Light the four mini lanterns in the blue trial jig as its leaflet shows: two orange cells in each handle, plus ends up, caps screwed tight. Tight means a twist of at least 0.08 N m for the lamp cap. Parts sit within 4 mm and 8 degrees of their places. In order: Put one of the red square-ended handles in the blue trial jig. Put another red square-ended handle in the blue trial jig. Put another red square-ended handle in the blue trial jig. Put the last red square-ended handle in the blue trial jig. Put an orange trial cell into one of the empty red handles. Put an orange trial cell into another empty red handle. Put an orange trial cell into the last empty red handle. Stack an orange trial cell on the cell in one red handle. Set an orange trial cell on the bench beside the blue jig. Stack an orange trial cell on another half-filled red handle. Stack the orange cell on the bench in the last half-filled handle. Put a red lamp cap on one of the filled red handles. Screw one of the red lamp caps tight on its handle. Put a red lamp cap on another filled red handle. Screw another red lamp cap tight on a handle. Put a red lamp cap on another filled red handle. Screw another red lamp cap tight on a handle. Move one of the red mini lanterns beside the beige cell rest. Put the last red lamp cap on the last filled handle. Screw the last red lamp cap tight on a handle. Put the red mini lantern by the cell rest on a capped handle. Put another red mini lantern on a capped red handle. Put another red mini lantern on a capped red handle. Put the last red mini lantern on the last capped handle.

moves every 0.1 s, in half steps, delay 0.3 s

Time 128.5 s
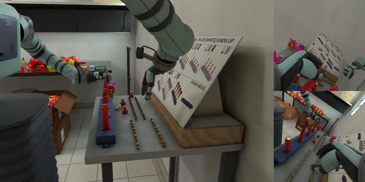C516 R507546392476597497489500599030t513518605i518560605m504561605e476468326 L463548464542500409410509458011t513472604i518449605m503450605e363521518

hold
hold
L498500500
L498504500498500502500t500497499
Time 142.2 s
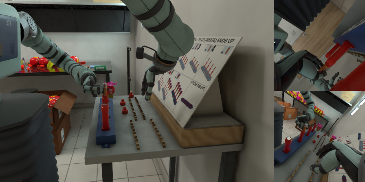C516 R507546392476597497489500599030t513518605i518560605m504561605e476468326 L469550418588501453547502588011t513474604i518451605m503450605e396533514

hold
Lt499495499m500502499
L498502498502500498500
L498506498t500496499i500502500m500501499
L498504498502500498500t500499500i500501500m500501500
Lt501501500i500499500m500499500
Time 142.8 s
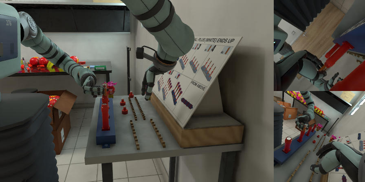C516 R507546392476597497489500599030t513518605i518560605m504561605e476468326 L469550418588501453547502588011t512474604i518451605m503450605e396533513

Lt501502500m500499500
L498496500t500502500i500498500m500498500
Lt500503500i500497500m500497500
Lt500505500i500493500m500493500
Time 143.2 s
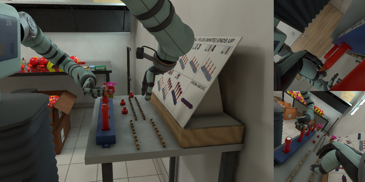C516 R507546392476597497489500599030t513518605i518560605m504561605e476468326 L469551417588501453547500588013t513475605i518450606m503449605e396533513

Lt500504500i500493500
hold
hold
hold
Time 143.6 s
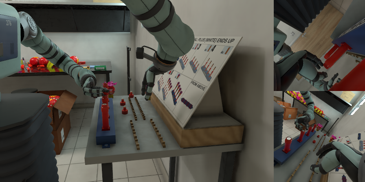C516 R507546392476597497489500599030t513518605i518560605m504561605e476468326 L469551418588501453547500588021t513479605i518445605m503445605e396533513

L490492503
L481488510
L483486513497496508500
L495486512492492519500t500502500i500498500m500497500
L515488511487484537500t500505500i500494500m500494500
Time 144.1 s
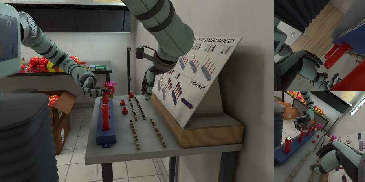C516 R507546392476597497489500599030t513518605i518560605m504561605e476468326 L468551418588501453547500588026t513480605i518442606m503442605e395533514

L535488513483476551500t500505500
L547492518481470561500
L548498522480466565500
L546506526480464565500
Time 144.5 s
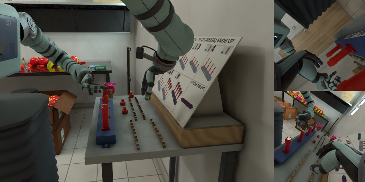C516 R507546392476597497489500599030t513518605i518560605m504561605e476468326 L468549421590513459540513591030t513482605i518439606m503439605e393530516

L543514532480462563500
L541520536484460563500e526492496
L539524538486458563500e533488495
L531524537488458563500e537484495
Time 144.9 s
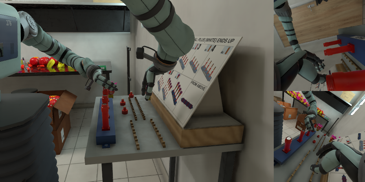C516 R507546392476597497489500599030t513518605i518560605m504561605e476468326 L480551428581555478498540591037t513485605i518436606m503436605e401526516

L523524534493458562500
L513526529497458562500
L506528527498460562500
L500534522501464556500
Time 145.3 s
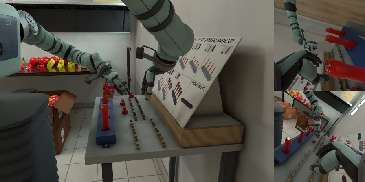C516 R507546392476597497489500599030t513518605i518560605m504561605e476468326 L487557436555583490456539581037t513485605i518436606m503436605e406524516

L496540518504470547500
L495538510503482530500
L498528504503492512500
L498514502
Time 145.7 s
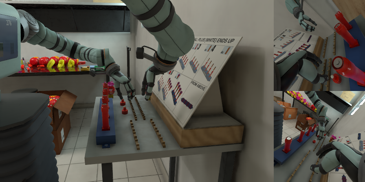C516 R507546392476597497489500599030t513518605i518560605m504561605e476468326 L487567443509600499419508559037t513485605i518436606m503436605e417520513

L498502500500500500500
hold
hold
L498510498
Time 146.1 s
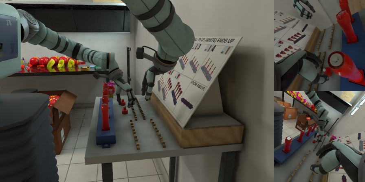C516 R507546392476597497489500599030t513518605i518560605m504561605e476468326 L487573445500600500416499554037t513485605i518436606m503436605e418521512

L496524498500500498500
L496526498
L498524500t500496500i499503500m500503500
L498518500t500494500i499506500m500505500
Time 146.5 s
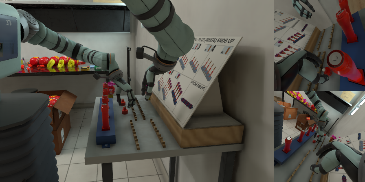C516 R507546392476597497489500599030t513518605i518560605m504561605e476468326 L487575444500600500416500554037t513485605i518436606m503436605e417523511

L498510498t500494500i500506500
L498504498t500495500i500506500m500505500
Lt500495500i500506500m500505500
Lt500496500i500506500m500505500
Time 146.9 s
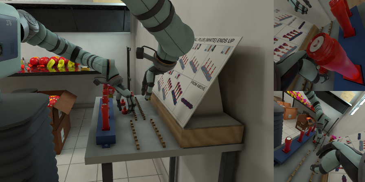C516 R507546392476597497489500599030t513518605i518560605m504561605e476468326 L487580444500600500416500554032t513482605i518438606m503438605e417525510

Lt500501500i500501500m500505500
Lm500505500
Lt500496499i500504499m501500500
L498494500t501490498i500507498m500500499
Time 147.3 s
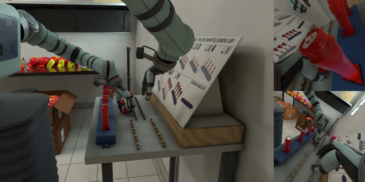C516 R507546392476597497489500599030t513518605i518560605m504561605e476468326 L487581444500600500416500554022t513478605i518444606m503444605e416526510

L498482500
L498470496t501491498m500502499
L500460482504492502500t501491498i499506499
L503452464507482507500
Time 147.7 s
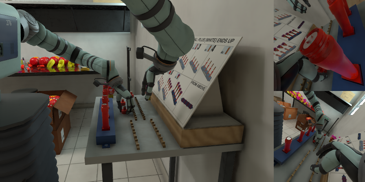C516 R507546392476597497489500599030t513518605i518560605m504561605e476468326 L487580444500600500416500554021t513479605i518445606m503445606e416526510

L505446444511472511500i499507498
L504440428513462513500t501490498i500508498m500503499
L497436417511460513500t501489497
L488438413509460511500t501488497i500508498
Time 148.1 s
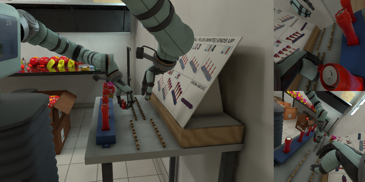C516 R507546392476597497489500599030t513518605i518560605m504561605e476468326 L487573441498600503412497548020t513478605i518445606m503445605e421523508

L474440409505462507500
L464442408502466500500
L460446408499470494500
L460450410495472490500
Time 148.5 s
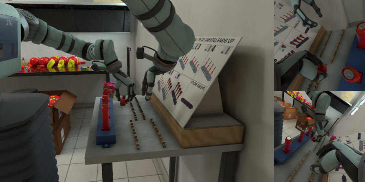C516 R507546391476597497489500599030t513518605i518560605m504561605e476468326 L486560424486599508403485520019t513477604i518446606m503445605e440519494

L461460420494478481500
L465474437494484477500
L475498460493490483500
L487516483497496492500
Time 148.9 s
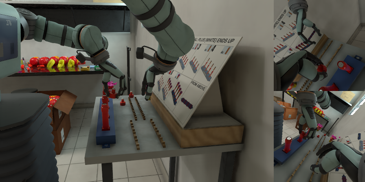C516 R507546391476597497489500599030t513518605i518560605m504561605e476468326 L479549403489599504401489496019t513477604i518446606m503445605e454509475

L494514495
hold
L498498500498500500500
hold
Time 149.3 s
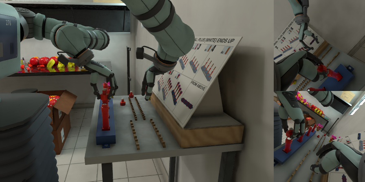C516 R507546391476597497489500599030t513518605i518560605m504561605e476468326 L474548393501600501401501488019t513477604i518446606m503445605e458505465

hold
hold
hold
L496498504
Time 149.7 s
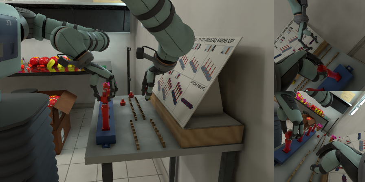C516 R507546391476597497489500599030t513518605i518560605m504561605e476468326 L474549393502600500401502488019t513477604i518446606m503445605e458506464

hold
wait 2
L498500502
L498504502498500500500
L498506502
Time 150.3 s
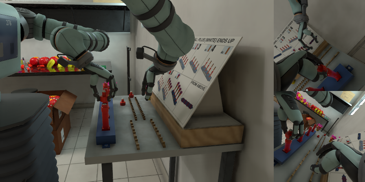C516 R507546391476597497489500599030t513518605i518560605m504561605e476468326 L474549393502600500401502488019t513477604i518446606m503445605e458506465

L498506502498500500500
L498506502
L498504500
L498502500
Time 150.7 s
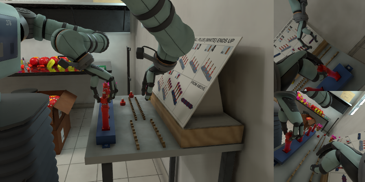C516 R507546391476597497489500599030t513518605i518560605m504561605e476468326 L474550393501600499401501488019t513477604i518446606m503445605e457508465

Li499509497
hold
hold
L498498502500526500500t501487497i499510497m501504499
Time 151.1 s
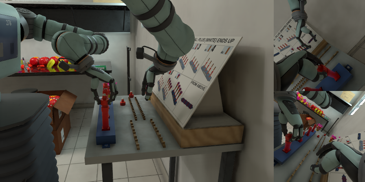C516 R507546391476597497489500599030t513518605i518560605m504561605e476468326 L474552393501600498401501488019t513477604i518446606m503445605e457509466

L496498502500558500500t501486496
L496498502500580500500
L498498502500594500500
L498498502498600500500
L498498502498600500500
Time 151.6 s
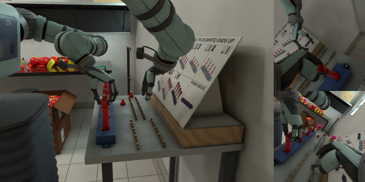C516 R507546391476597497489500599030t513518605i518560605m504561605e476468326 L474552393501600498400501509019t513477605i518446606m504446605e454513471

L498498502498602500500
L500498502498602500500
L500498500498600502500e507494493
L500498500500600502500
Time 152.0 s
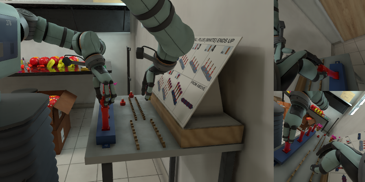C516 R507546391476597497489500599030t513518605i518560605m504561605e476468326 L474552394499600500440500580019t513477604i518446606m504446605e448512486

L500498500500602502500
L500498500500602502500
L498498500500600502500
L498498500500598500500t501490498i499508498m500503499
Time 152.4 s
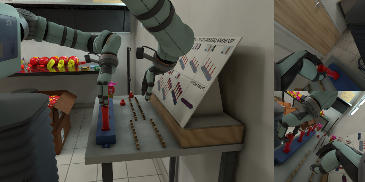C516 R507546391476597497489500599030t513518605i518560605m504561605e476468326 L474552394499600500503500600019t513477604i518446606m504446605e450511484

L498496500500586500500t500496499i500503499m500501499
L496496498502570500500t500501500i500499500m500499500
L498498500502540500500t500501500i500499500
Lt500502500i500498500m500498500
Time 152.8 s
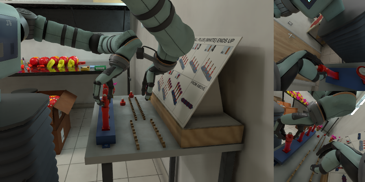C516 R507546391476597497489500599030t513518605i518560605m504561605e476468326 L474552394498600501571501570019t513477604i518446606m504446605e456509470

Lt499502500i500498500m500497500
Lt499506500i500493500m500494500
Lt499507500i500492500m500493500
L496496500t500505500
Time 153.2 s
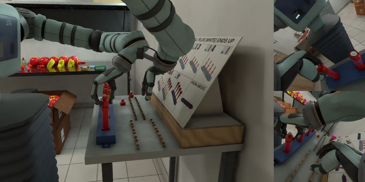C516 R507546391476597497489500599030t513518605i518560605m504561605e476468326 L474552394498600502590501543023t514479605i518444606m504444605e458507461

L496496500500498500500
L496496502498476498500
L496498502498448496500m500499500
L496498502498422496500
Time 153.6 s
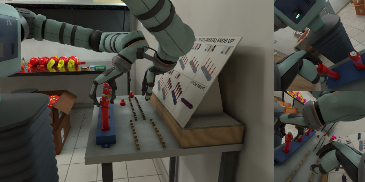C516 R507546391476597497489500599030t513518605i518560605m504561605e476468326 L474552394498600502590501543036t513485605i518437606m504437605e458507461

L496496502498406498500
L496496502498400498500
L496498500498398500500e470510562
L496498500498398500500
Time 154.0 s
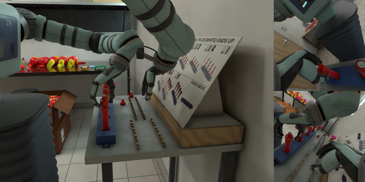C516 R507546391476597497489500599030t513518605i518560605m504561605e476468326 L474552394500600501569499573038t513486605i518436606m504436605e456510471

L498496500498400500500e485496535
L498496498498400500500
L498498498498398498500
L498498498498398498500e508512473
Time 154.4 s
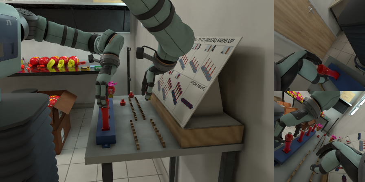C516 R507546391476597497489500599030t513518605i518560605m504561605e476468326 L474552394500600501498499600038t513486605i518436606m504436605e450510484

L498498498500398498500
L498496498500398498500
L498496498500400498500t500497500i500504500m500502500
L500496498502412498500t500492500i500509500m500508500
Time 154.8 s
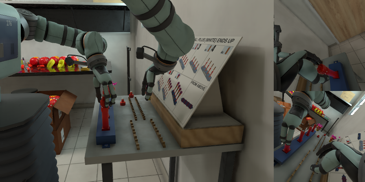C516 R507546391476597497489500599030t513518605i518560605m504561605e476468326 L474552394499600500429499570038t513486605i518436606m504436605e450511484

L500496500502430498500t500488500i500512500m500512500
L498496500502462498500i500507500
L498496500502494498500t500495500m500505500
L498498502502526500500t500496498i500505498m500500499
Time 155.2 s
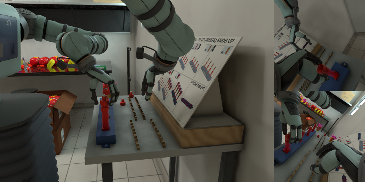C516 R507546391476597497489500599030t513518605i518560605m504561605e476468326 L474552393500600499400500504032t513483605i518439606m504438605e456509469

L496498502502554500500t501489496i499510497m500502498
L496498504500576500500t501483495i499513496m500504498
L498498504500592500500t501482494i499513496m500505498
L498496502500600500500i499513496
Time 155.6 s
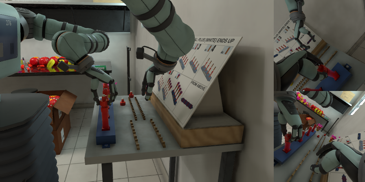C516 R507546391476597497489500599030t513518605i518560605m504561605e476468326 L474552393500600500400500496021t513478605i518445606m503445606e457508467

L496496502500602500500m501506498
L496498502498602500500
L498498500498600502500
L500496502498600502500
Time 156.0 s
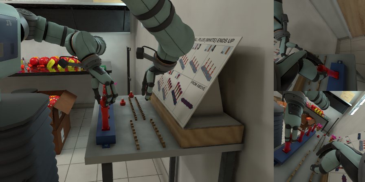C516 R507546391476597497489500599030t513518605i518560605m504561605e476468326 L474552393500600501419499558018t513476604i518446606m503445605e451512481

L500496502498600502500e510502479
L500496500500600502500
L498496500500600502500
L498496500500602500500
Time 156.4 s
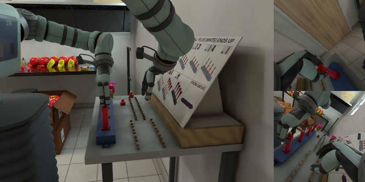C516 R507546391476597497489500599030t513518605i518560605m504561605e476468326 L473553394501600501482499598018t514476604i517446605m504445605e449509486

L498496500500600500500t500487497i500510497m500505499
L498496500502586500500t500495499i500504499m500502500
L498496500502570500500t500501500i500499500m500499500
L498496500502542500500t500501500i499498500
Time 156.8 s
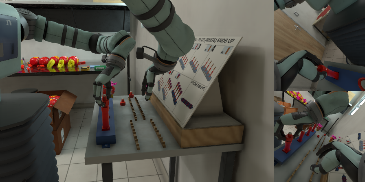C516 R507546391476597497489500599030t513518605i518560605m504561605e476468326 L474553394501600500556500583018t514476604i517446605m504445605e454510475

Lt500501500i500498500m500498500
L496496502502502500500t500502500i500498500m500497500
Lt499505500i500494500m500495500
Lt499507500i500492500m500493500
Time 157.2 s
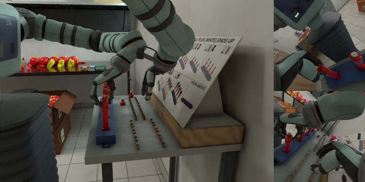C516 R507546391476597497489500599030t513518605i518560605m504561605e476468326 L474552394500600499590500544021t514478604i518445606m504444605e458507463

L498498500m500495500
hold
Lm500499500
L498498502500478498500
